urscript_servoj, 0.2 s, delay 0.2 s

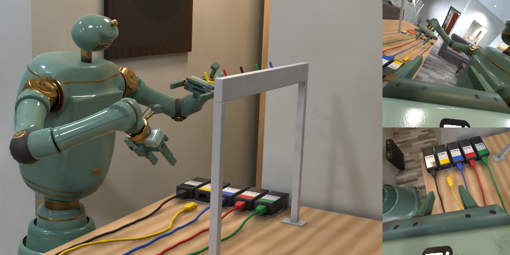R joints 68 55 -38 95 -107 97 -82, 567 -249 167, 20 67 -72, 98 -15 13, 58. L joints 44 59 -12 118 -59 78 -59, 418 177 305, -7 -100 -7, -96 5 26, 110. Torso joints 227. Camera 1441 -1797 611, -44 88 -19, 89 46 3
servoj([1.1941, 0.9588, -0.6626, 1.6569, -1.8709, 1.6851, -1.4369]) # right
rq_move(120) # right
servoj([0.7694, 1.0245, -0.2037, 2.0574, -1.0255, 1.3609, -1.0371]) # left
rq_move(0) # left
set_torso([0.227])

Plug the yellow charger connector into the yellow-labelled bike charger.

servoj([1.4040, 0.7043, -0.9832, 1.4291, -2.1398, 1.7983, -1.4364]) # right
rq_move(144) # right
servoj([0.7695, 1.0244, -0.2034, 2.0582, -1.0252, 1.3603, -1.0363]) # left
